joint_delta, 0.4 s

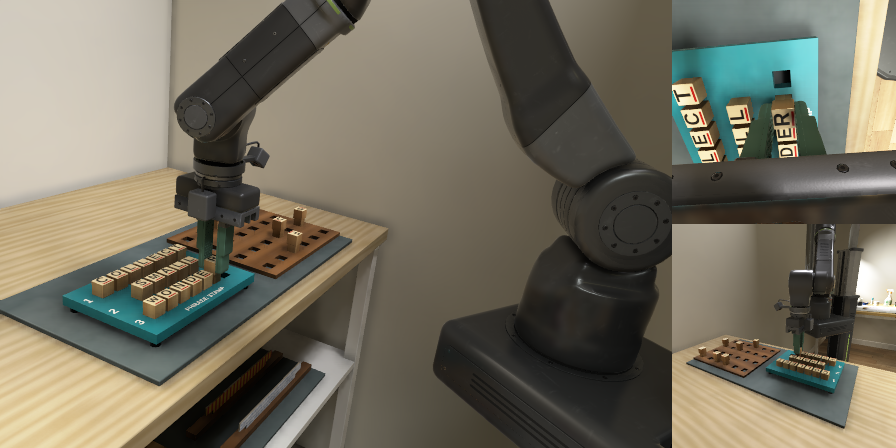R joints -51 47 90 0 44 -72, 422 340 62, 0 0 -100, -84 -54 0, 19. Torso joints 470. Base. Camera -258 613 403, 77 -54 -34, -53 -84 13

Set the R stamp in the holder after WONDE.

R500523501500476500481
